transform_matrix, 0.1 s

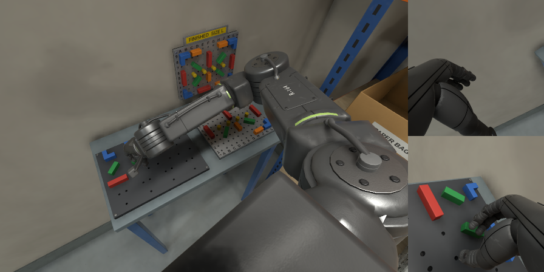R 473 -79 947, 0 0 -100, 95 31 0, 30, tips 13 18 105, 19 61 105, 5 61 105, -8 34 55, -18 32 50. L 460 220 1208, 0 0 -100, -100 0 0, 81, tips 13 10 103, 18 -89 104, 3 -90 105, -11 -90 102, -24 -88 86. Base. Head -38 53. Camera 112 -46 1480, 47 -38 -80, -62 -78 0
right matrix: -0.307 0.952 -0.002 0.473 0.952 0.307 -0.002 -0.079 -0.001 -0.003 -1.000 0.947; gripper: 0.030; thumb: 0.013 0.018 0.105; index: 0.019 0.061 0.105; middle: 0.005 0.061 0.105; ring: -0.008 0.034 0.055; little: -0.018 0.032 0.050
left matrix: 0.001 -1.000 -0.002 0.460 -1.000 -0.001 0.002 0.220 -0.002 0.002 -1.000 1.208; gripper: 0.081; thumb: 0.013 0.010 0.103; index: 0.018 -0.089 0.104; middle: 0.003 -0.090 0.105; ring: -0.011 -0.090 0.102; little: -0.024 -0.088 0.086
base: 0.000 0.000 0.000
head: -0.672 0.924

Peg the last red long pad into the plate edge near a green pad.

right matrix: -0.024 1.000 -0.003 0.476 1.000 0.024 -0.003 -0.021 -0.003 -0.003 -1.000 0.943; middle: 0.005 0.062 0.106; little: -0.017 0.033 0.049
left matrix: 0.000 -1.000 -0.002 0.460 -1.000 0.000 0.000 0.221 0.000 0.002 -1.000 1.208
